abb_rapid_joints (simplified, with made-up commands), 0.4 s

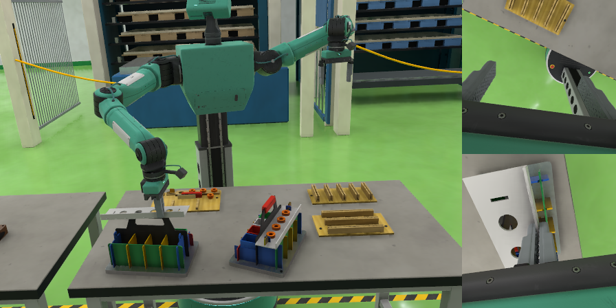R joints 83 35 -98 58 -87 77 -46, 748 -339 212, -1 3 -100, 93 -36 -2, 3. L joints 15 109 2 125 115 -93 34, 378 438 500, 0 0 -100, 0 -100 0, 110. Torso joints 839. Base. Camera 1919 -369 815, -92 21 -34, 24 97 -5
T_ROB_R: MoveAbsJ [83.1,35.4,-97.8,57.9,-87.0,76.7,-46.3], v10, fine, tool0;
T_ROB_R: g_MoveTo 2.8;
T_ROB_L: MoveAbsJ [14.9,109.2,2.1,125.3,115.2,-92.9,33.8], v10, fine, tool0;
T_ROB_L: g_MoveTo 110.0;
Set_torso [839.4];
Set_base [0.0,0.0,0.0];

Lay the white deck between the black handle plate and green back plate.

T_ROB_R: MoveAbsJ [79.2,31.0,-97.8,48.5,-87.4,73.7,-50.7], v150, fine, tool0;
T_ROB_R: g_MoveTo 0.0;
T_ROB_L: MoveAbsJ [15.3,109.1,1.8,125.4,115.2,-93.0,33.8], v10, fine, tool0;
